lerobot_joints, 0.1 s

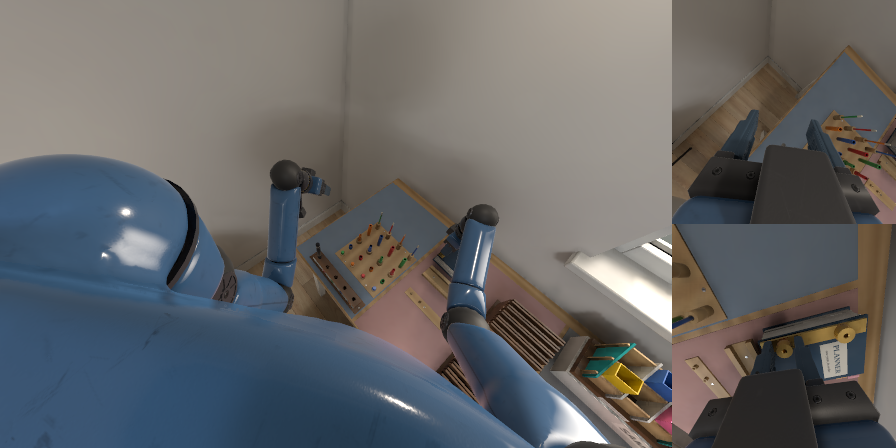R joints -2 25 75 0 -100 -56, 589 -200 833, 0 0 -100, 84 -54 0, 30. L joints 16 5 130 9 -102 -3, 511 301 1006, 56 0 -83, 12 -99 9, 70. Torso joints 685. Base. Camera 92 29 1595, 47 22 -86, 43 -90 0
{"right_j1.pos": -1.8, "right_j2.pos": 25.4, "right_j3.pos": 74.6, "right_j4.pos": 0.1, "right_j5.pos": -99.9, "right_j6.pos": -55.7, "right_grip.pos": 32, "left_j1.pos": 15.7, "left_j2.pos": 4.9, "left_j3.pos": 130.4, "left_j4.pos": 9.1, "left_j5.pos": -102.1, "left_j6.pos": -2.5, "left_grip.pos": 74, "t1.pos": 685.0, "forward.pos": 0.0, "left.pos": 0.0, "turn_left.pos": 0.0}

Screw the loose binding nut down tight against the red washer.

{"right_j1.pos": -1.8, "right_j2.pos": 25.5, "right_j3.pos": 74.5, "right_j4.pos": 0.1, "right_j5.pos": -99.8, "right_j6.pos": -85.2, "right_grip.pos": 32, "left_j1.pos": 15.7, "left_j2.pos": 4.9, "left_j3.pos": 130.4, "left_j4.pos": 9.1, "left_j5.pos": -102.1, "left_j6.pos": -2.5, "left_grip.pos": 74, "t1.pos": 685.0, "forward.pos": 0.0, "left.pos": 0.2, "turn_left.pos": 0.0}
